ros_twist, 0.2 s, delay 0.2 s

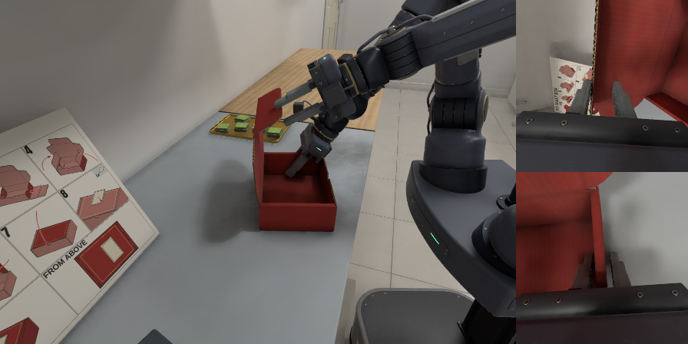R 494 -125 20, 58 0 -82, -2 -100 -2, 22. L 519 15 235, 88 -2 -47, -47 1 -88, 30. Base. Camera 550 616 468, 4 -85 -53, -100 -3 -2

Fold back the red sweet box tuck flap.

right_twist: {linear: {x: 0.014, y: -0.005, z: 0.051}, angular: {x: -0.01, y: -0.04, z: 0.00}}
right_gripper: {position: 0.022}
left_twist: {linear: {x: -0.046, y: 0.007, z: 0.023}, angular: {x: 0.00, y: 0.00, z: 0.00}}
left_gripper: {position: 0.030}
cmd_vel: {linear: {x: 0.000, y: 0.000}, angular: {z: 0.00}}
